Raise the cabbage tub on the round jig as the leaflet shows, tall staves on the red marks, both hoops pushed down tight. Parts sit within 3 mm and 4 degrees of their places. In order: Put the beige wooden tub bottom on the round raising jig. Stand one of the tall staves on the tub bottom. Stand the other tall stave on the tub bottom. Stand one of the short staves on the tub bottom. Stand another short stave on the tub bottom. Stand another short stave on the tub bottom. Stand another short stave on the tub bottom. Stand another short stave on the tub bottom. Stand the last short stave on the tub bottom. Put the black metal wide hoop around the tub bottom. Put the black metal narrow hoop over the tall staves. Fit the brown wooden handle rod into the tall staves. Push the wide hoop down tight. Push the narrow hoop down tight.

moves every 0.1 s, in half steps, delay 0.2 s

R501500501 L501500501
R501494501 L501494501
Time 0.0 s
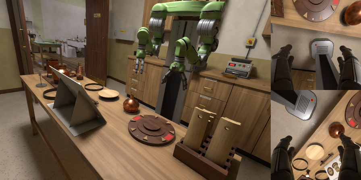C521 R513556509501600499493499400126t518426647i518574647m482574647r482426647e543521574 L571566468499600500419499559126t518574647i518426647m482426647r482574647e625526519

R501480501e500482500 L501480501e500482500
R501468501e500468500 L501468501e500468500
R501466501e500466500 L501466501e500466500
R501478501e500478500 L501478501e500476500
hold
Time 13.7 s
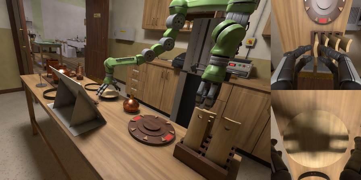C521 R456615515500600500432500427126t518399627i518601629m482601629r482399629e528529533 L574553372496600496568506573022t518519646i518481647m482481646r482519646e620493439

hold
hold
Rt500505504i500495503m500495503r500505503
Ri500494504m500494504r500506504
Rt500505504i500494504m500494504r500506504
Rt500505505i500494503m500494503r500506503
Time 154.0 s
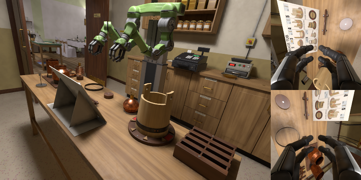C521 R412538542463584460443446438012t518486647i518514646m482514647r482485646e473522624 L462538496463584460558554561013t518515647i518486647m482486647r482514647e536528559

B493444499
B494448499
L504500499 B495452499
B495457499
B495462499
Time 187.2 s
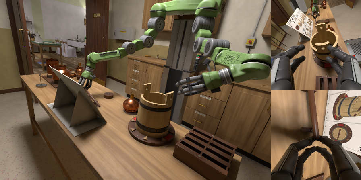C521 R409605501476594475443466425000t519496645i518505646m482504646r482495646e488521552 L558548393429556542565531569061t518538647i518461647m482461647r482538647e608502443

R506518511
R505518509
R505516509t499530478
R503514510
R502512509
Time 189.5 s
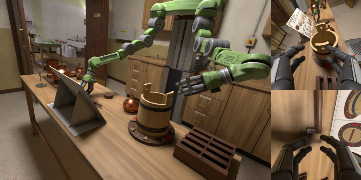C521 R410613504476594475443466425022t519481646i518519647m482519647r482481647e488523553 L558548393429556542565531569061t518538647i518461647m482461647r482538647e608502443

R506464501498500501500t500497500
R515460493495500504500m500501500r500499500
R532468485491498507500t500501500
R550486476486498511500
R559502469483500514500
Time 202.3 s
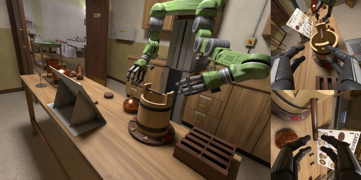C521 R502563451461582458443443441027t519479647i518522647m482521646r482479646e537525553 L558548393429556542565531569061t518538647i518461647m482461647r482538647e608502443

hold
R500500503t500505500i500495500m500495500r500504500
hold
R501500502t500505500i500495500m500495500r500504500
Rt500505500i500495500m500495500r500504500
Rt500505500i500495500m500495500r500504500
R500498503t500505500i500495500m500495500r500504500
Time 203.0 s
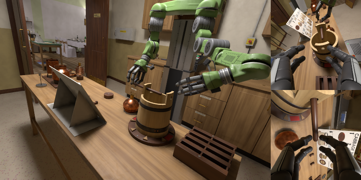C521 R502564450461582458443443441016t519485647i518516647m482516647r482483646e537525552 L558548393429556542565531569061t518538647i518461647m482461647r482538647e608502443

Rt499500500i500499500m500495500r500505500
Rm500495500r500505500
Rm500495500r500505500
Rm500495500r500505500
Rm500496500r500505500
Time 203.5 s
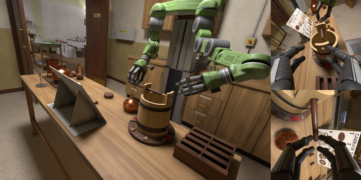C521 R502563450461582458443443441014t518486647i518515647m482508647r482490646e537525552 L558548393429556542565531569061t518538647i518461647m482461647r482538647e608502443

R504498502m500497500r500505500
R509498498500502500500t501505498i500492497m500494497r500505497
R510498497t501510496i500485494m500487493r500512494
R512496496500502500500t500514494i500480491m500482490r500517490
R514496495
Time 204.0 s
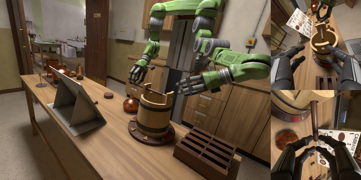C521 R504563450460582459443443441011t519487646i518513647m482505646r482493646e538525552 L558548393429556542565531569061t518538647i518461647m482461647r482538647e608502443

R512498493
R514498492r500516492
R514498492
R513498490
R511498491
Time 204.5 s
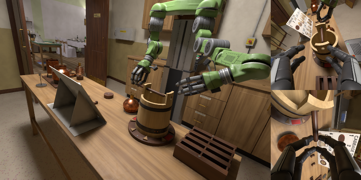C521 R508563447460582459442443442010t518488646i518513646m482505646r482494646e539524549 L558548393429556542565531569061t518538647i518461647m482461647r482538647e608502443

R508498497
hold
hold
hold
hold
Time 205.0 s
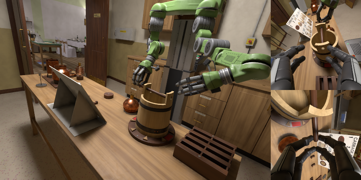C521 R509563445460582459442443442010t518488646i518513646m482505646r482494646e539523548 L558548393429556542565531569061t518538647i518461647m482461647r482538647e608502443

hold
R502500499499500498500
R505500496498500497500
R506502498
R506502498499500498500
hold
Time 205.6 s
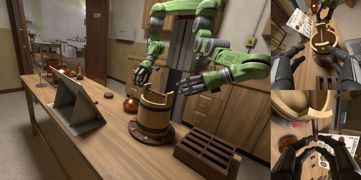C521 R510564444461582458442443442010t518488646i518513646m482505646r482494646e539523547 L558548393429556542565531569061t518538647i518461647m482461647r482538647e608502443

hold
hold
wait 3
R503498500
R506498498
R508498497
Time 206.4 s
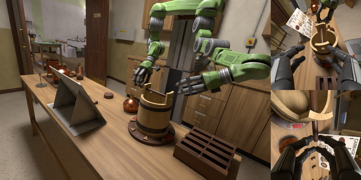C521 R511564444462582458441443442010t518488646i518513646m482505646r482494646e539523547 L558548393429556542565531569061t518538647i518461647m482461647r482538647e608502443

R506498498
R506500498
R508500497
R506498495
R508496494
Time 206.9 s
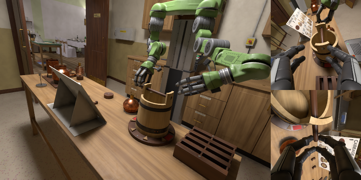C521 R512564442462582458441443442010t518488646i518513646m482505646r482494646e540523545 L558548393429556542565531569061t518538647i518461647m482461647r482538647e608502443

R511496494
R511498494
R509498493497500500500
R509496493
R511496494
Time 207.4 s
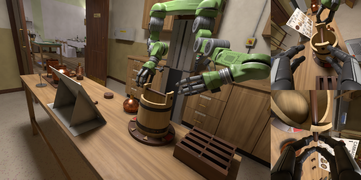C521 R515564439462582458441443443010t518488646i518513646m482505646r482494646e541522543 L558548393429556542565531569061t518538647i518461647m482461647r482538647e608502443

R509498495
R506498498
hold
R500498503
hold
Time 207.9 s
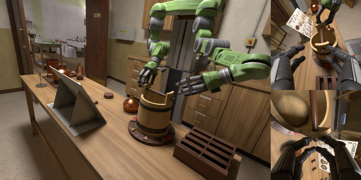C521 R517563438462582457441443443010t518488646i518513646m482505646r482494646e541521541 L558548393429556542565531569061t518538647i518461647m482461647r482538647e608502443

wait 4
R498498504
hold
hold
hold
Rt500506497i500490496m500491496r500508496
Rt501500500i500499500m500499500r500501500
Rt500499500i500501500m500501500r500499500
Rt500499500i500502500m500502500r500499500
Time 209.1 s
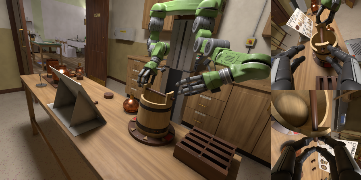C521 R517563438462582457441443443011t518487646i518513647m482505646r482493646e541522542 L558548393429556542565531569061t518538647i518461647m482461647r482538647e608502443

Rt500498500i500502500m500502500r500498500
Rt500498500i500502500m500502500r500498500
Rt500492500i500508500m500513500r500488500
Rt500493500i500506500m500513500
Rt500496500i500504500m500512500r500490500
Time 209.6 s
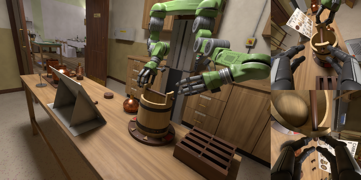C521 R517563438462582457441443443019t518482647i518517647m482510646r482489646e541522542 L558548393429556542565531569061t518538647i518461647m482461647r482538647e608502443

Rm500506500
R495498509
R482498522
R470496533
R462490542
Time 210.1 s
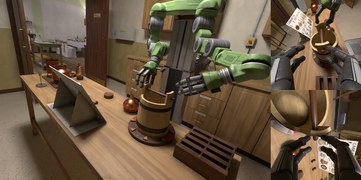C521 R515563439462582457441443443027t518478647i518521647m482521646r482479646e540522543 L558548393429556542565531569061t518538647i518461647m482461647r482538647e608502443

R458478553
R455462563
R456452567
R454450568
R460456559
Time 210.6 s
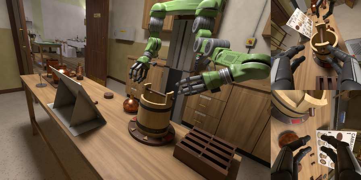C521 R503556454462582457441442443027t518478647i518521647m482521646r482479646e538523556 L558548393429556542565531569061t518538647i518461647m482461647r482538647e608502443

R472468545
R481480528
R491492512
R498496504 L500498503
hold
